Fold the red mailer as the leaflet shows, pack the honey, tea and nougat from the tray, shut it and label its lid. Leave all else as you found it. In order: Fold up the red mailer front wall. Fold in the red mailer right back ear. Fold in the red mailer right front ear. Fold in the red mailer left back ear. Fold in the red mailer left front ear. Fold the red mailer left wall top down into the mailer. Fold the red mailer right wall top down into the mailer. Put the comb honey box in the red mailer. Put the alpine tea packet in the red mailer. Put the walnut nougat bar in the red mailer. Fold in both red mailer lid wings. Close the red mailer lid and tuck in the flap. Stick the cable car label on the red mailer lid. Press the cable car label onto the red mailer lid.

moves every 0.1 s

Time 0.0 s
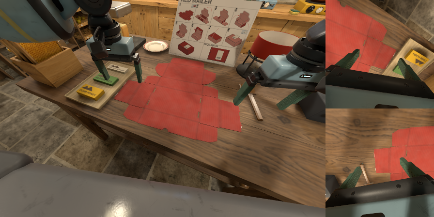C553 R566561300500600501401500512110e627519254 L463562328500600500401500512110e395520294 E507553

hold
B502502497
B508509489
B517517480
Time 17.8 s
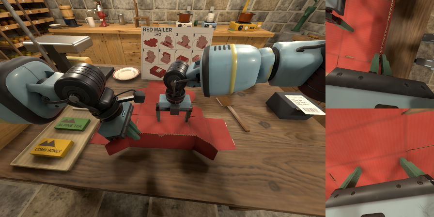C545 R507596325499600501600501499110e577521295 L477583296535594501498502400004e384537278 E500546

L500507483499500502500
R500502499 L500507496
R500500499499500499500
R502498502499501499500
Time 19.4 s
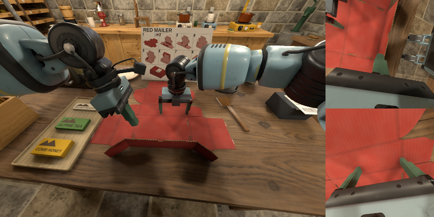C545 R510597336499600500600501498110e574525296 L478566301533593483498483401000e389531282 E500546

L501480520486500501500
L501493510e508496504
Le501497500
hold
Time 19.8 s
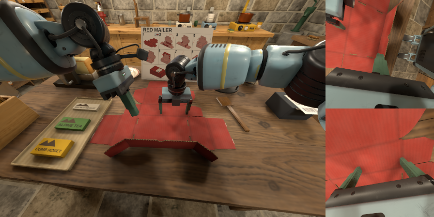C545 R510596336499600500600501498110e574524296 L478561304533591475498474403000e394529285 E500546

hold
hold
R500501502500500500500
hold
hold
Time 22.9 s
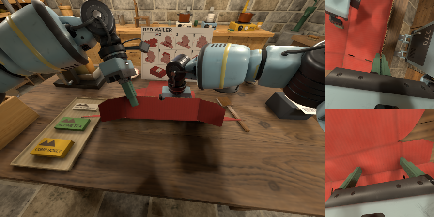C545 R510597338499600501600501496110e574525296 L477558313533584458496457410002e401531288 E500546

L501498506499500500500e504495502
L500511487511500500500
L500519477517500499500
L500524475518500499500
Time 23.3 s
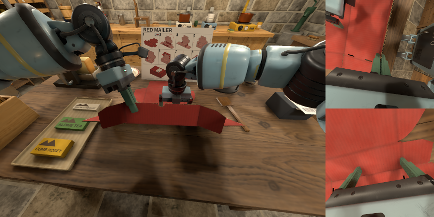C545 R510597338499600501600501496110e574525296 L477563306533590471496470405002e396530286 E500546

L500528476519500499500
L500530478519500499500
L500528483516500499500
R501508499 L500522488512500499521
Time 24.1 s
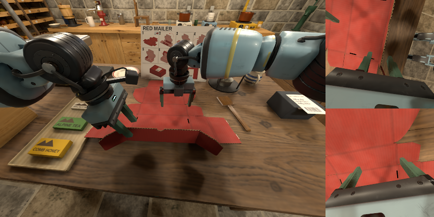C546 R512584339500600500600500505110e575520294 L474568298534594499496500400050e383530277 E500546

R513467518500477500500e500488497 L469486513
R516475523500471500500 L461496520499500499525
R518481526501469501500 L457504523499500498500
R517486526502469503500 L455510524500500498519
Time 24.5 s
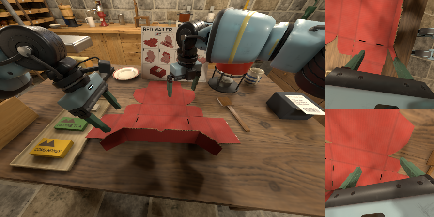C546 R518576348499600500591501541110e575519294 L459568305536593498496499400082e374533268 E500546

R515490527504469506500 L456522524500500497500
R513495527504469508500 L459535522500500496504
R511499528505470510500 L468542517500500496500
R509500527506472511500 L479542511500500497500e491514487
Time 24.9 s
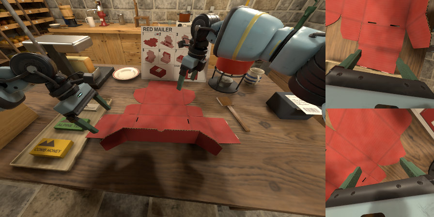C546 R524573361483599503559507580110e577523295 L441583314542591498496500400100e367541259 E500546

R509501525506474511500 L490539505
R507501521505477510500 L497534501
R504501513503486506500 L499527500
L500519500
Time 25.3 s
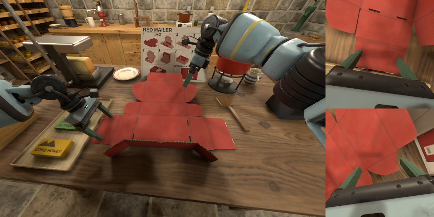C546 R526573369471596503534508594110e574529297 L439595316543590499496501400099e366546258 E500546

L500515499
hold
hold
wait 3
R499501502
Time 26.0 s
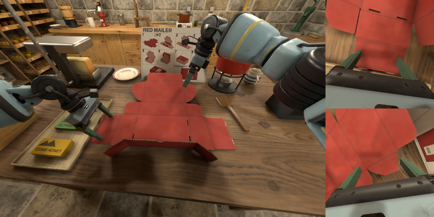C545 R526573369471596503535508593110e573529297 L439595316543590499496501400099e366547258 E500546

R499502503
hold
hold
hold
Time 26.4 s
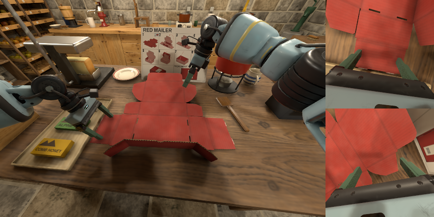C545 R526574369471596503535508593110e573529297 L439595316543590499496501400099e366547258 E500546

R499517503
R499534505
R500541507
R500536506
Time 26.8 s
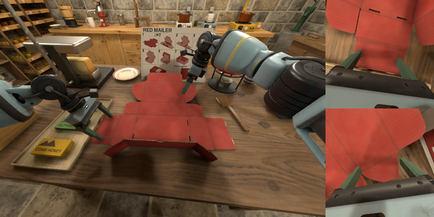C545 R526585370471596503535508593110e572535298 L439595316543590499496501400099e366547258 E500546

R499523501
R499510497
R499503494
R500500493
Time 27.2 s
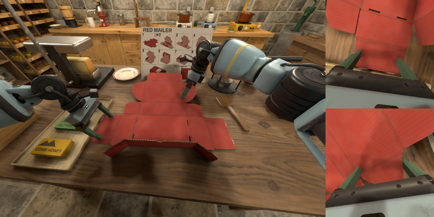C545 R526591369471596503535508593110e575538298 L439595316543590499496501400099e366547258 E500546

R500489493
R499479491
R497473488499500500500
R497471485
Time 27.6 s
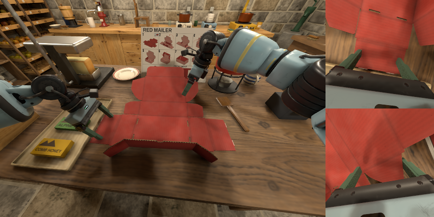C545 R526583365471596504535507593110e581533296 L439595316543590499495501400099e366546258 E500546

R497470482
R496470479
R496469473e517478491
R496467467498498500500
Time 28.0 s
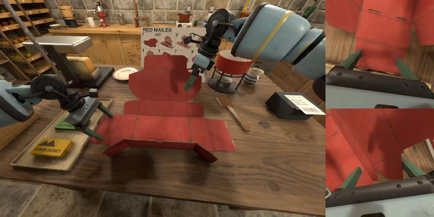C545 R526566355471596504535506593110e588524293 L439595316543590499495501400099e366546258 E500546

R496468461498496501500
R497470459498494501500
R499475456498490501500
R500479454499488501500
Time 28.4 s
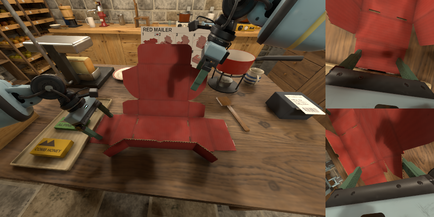C545 R526553336470595500525507597110e598517287 L439595316543590499495501400099e366546258 E500546

R501484452499488501500
R501489450498488501500e522494484
R501496450498488501500
R501503450498489501500
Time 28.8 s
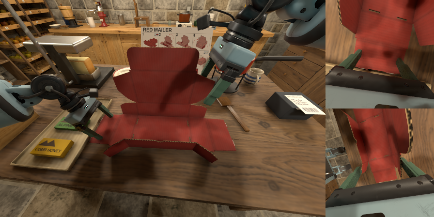C545 R528549314469595495507508599110e609515280 L439595316543590499495501400099e366546258 E500546

R500512452497492501500
R499520454496494501500
R498528458495496501500e515511491
R498532463494498500500e511511494
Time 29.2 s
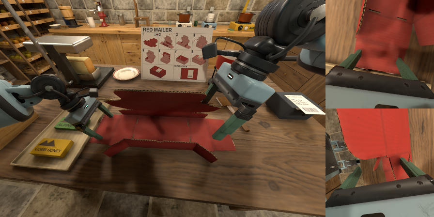C545 R528559294469594488499512599110e616519275 L439595316543590499495501400099e366546258 E500546

R498532470494499500500e508513497
R498529478495499500500e506513499
R499518489e504507499
hold
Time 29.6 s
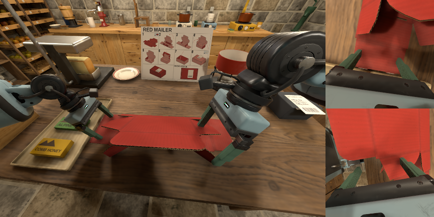C545 R528568286469594484498517599110e619524274 L439595316543590499495501400099e366546258 E500546

hold
R500487511501501500500
R499473522503502500500
R499467533504503500500
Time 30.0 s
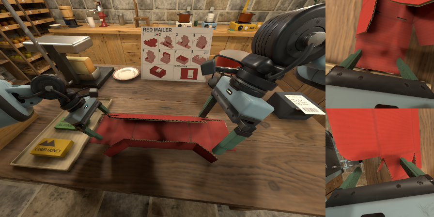C545 R528562290469594486500515599110e618522274 L439595316543590499495501400099e366546258 E500546

R500468540504503499500
R502473546504504499500e486486507
R504480550503505499500e486488507
R508489552502508499500
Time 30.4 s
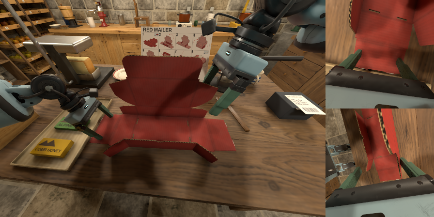C545 R529549311469595493507509599110e612516277 L439595316543590499495501400099e366546258 E500546

R512497552501510499500
R521507547501511499500
R529516539501510499500
R532526529
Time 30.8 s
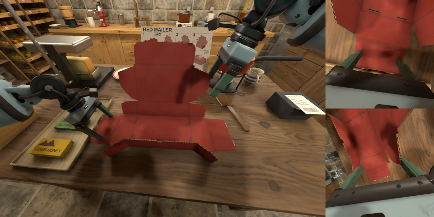C545 R537552328469595498521508597110e611518279 L439595316543590499495501400099e366546258 E500546

R530534519503500500497
R520539511505493501500e516517492
R508540505506486502497
R500539502507483503500
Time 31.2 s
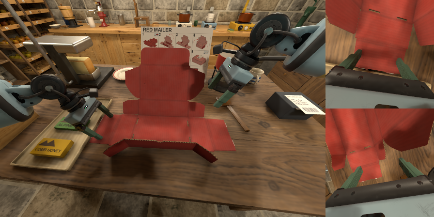C545 R546570333467594501508501600104e617526277 L439595316543590499495501400099e366546258 E500546

R499538501507483503500
R499537500507484502500
R499537500506484502496
R499534496506485502500
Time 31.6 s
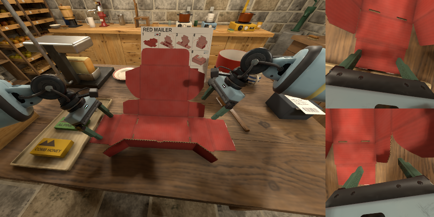C545 R546586333463593502483491598100e620536276 L439595316543590499495501400099e366546258 E500546

R498529489505487502494
R496517479502492500500
R494505470500497498481e509497490
R491501468499501498500e509493490
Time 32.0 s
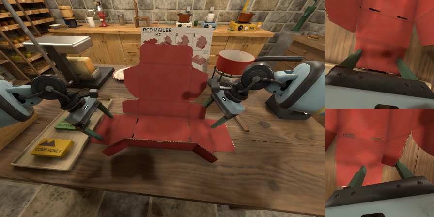C545 R544591323463593503474487596075e624539272 L439595316543590498494501400099e366547258 E500546

R487504471497502497476
R482499480497505497500
R475497485496508497491
R470498488496510495500
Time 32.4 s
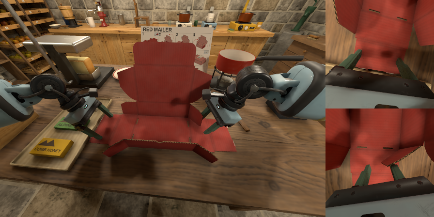C545 R536590313467594502483492598052e622536273 L439595316543590498494501400099e366546258 E500546

R467500490496511493510
R466502494497512493500
R465504498498512495528e467489524
R468506503500510497500
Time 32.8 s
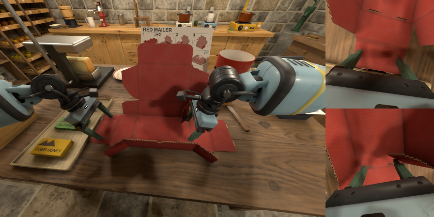C545 R521591310476597504500496600081e609533284 L439595316543590498494501400099e366547258 E500546

R471507508501508498524
R476507512503504499500
R482506515504501500500
R490504511
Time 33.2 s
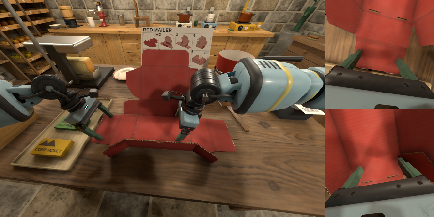C545 R512593314478597509506492600100e599532290 L439595316543590498494501400099e366546258 E500546

R497501504500500500481
R503498496498500499500
R507495490495500499469
R510494488494500500500
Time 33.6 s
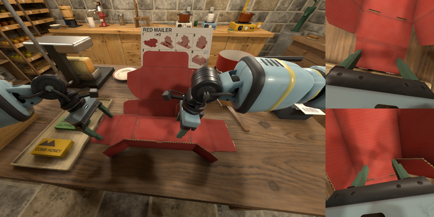C545 R513592313479598506506495600067e599532290 L439595316543590498494501400099e366546258 E500546

R515494488495500501477
R523494490497500501500
R529493492498500501477
R528491492497500501500
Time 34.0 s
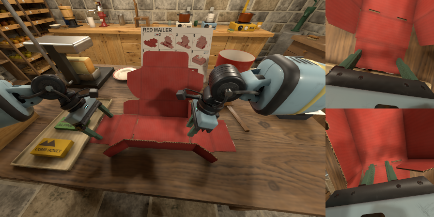C545 R524589307477597501506500600025e609532284 L439595316543590498494501400099e366546258 E500546

R525489493496500501478e521495483 Le500503500
R520485493494500499500
R516482489493500498489
R511480478495500496500
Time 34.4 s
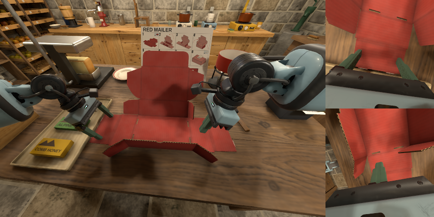C545 R533581302479597494506508599000e616529278 L439595316543590498494501400099e366546258 E500546

R507481465498499493500
R499484458500499492500
R490490458500499493500e489482504
R481502465500500493500e479482513
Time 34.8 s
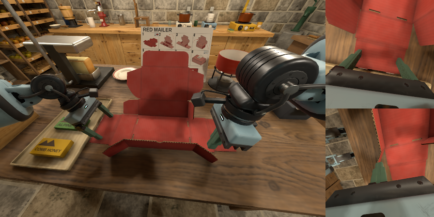C545 R532575284489599494506507600000e616522277 L439595316543590498494501400099e366546258 E500546

R478514474500500494500
R485527488500499495500
R497536500501499496500
R512534509504500497500
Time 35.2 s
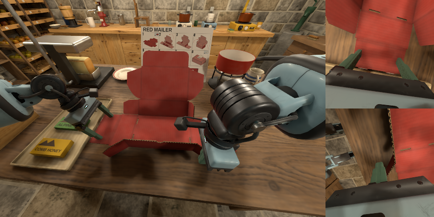C545 R528588280497600496505504600000e607523284 L439595316543590498494501400099e366546258 E500546

R522525514507500497500
R523515521510500500500e520507486
R518509528512499504500e523505482
R510504534512499508500
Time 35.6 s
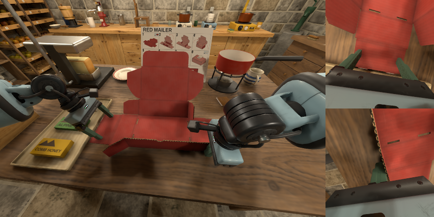C545 R536593288495599509505491599000e615527278 L439595316543590498494501400099e366546258 E500546

R501501536508499512500
R489500534502499512500
R479500530496499509500
R472501523492499504500
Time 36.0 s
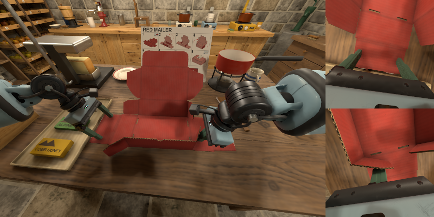C545 R531593303479597511506490599000e618531277 L439595316543590499495501400099e366546258 E500546

R469501516491500500500e468497527
R466501506491501497500e463495527
R466501496490500497500e463497524
R469502487489500499500e470499518
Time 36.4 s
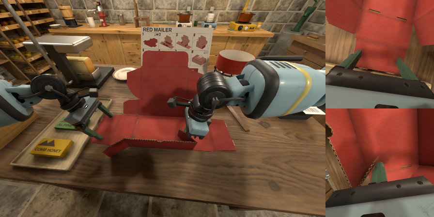C545 R516594303482598496505505600000e603530287 L439595316543590499495501400099e366546258 E500546

R474501483490500500500e478502512
R485501488494500500500
hold
hold
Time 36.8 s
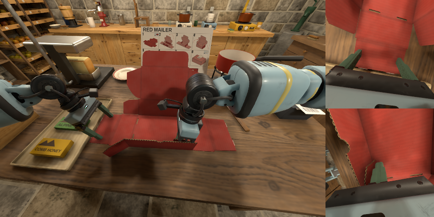C545 R511594298482598489505512599000e597531291 L439595316543590499495501400099e366546258 E500546

hold
hold
R514502513506500498500
R529502522511500495510
R539501519511500495506
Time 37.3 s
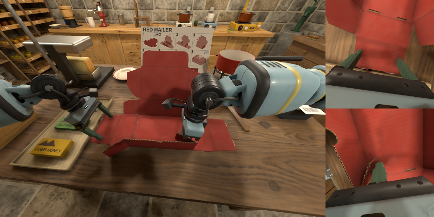C545 R517594303485599498506503600003e601530288 L439595316543590499495501400099e366546258 E500546

R541500511508500497519
R532499507504500501500
R519497506501500504536e524501483
R511496505499500506500e518501486
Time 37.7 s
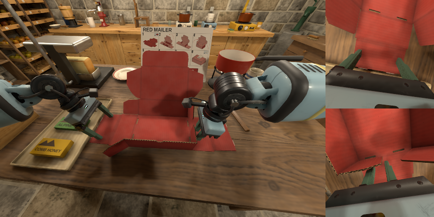C545 R531593307484599505506496600035e613530281 L439595316543590499495501400099e366546258 E500546

R509496505499500507527
R508496505499500507500
R508496504499499507525
R507497504499499507500
